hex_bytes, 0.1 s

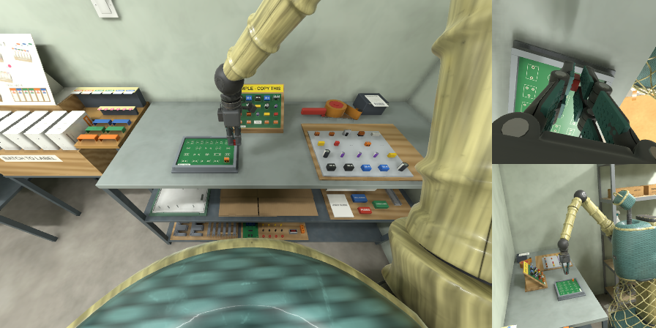R -45 448 512, 1 100 0, 0 0 -100, 11. Base. Camera 553, 0 76 65, 100 0 0

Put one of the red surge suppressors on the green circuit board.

78C811820800800800FEF800800800
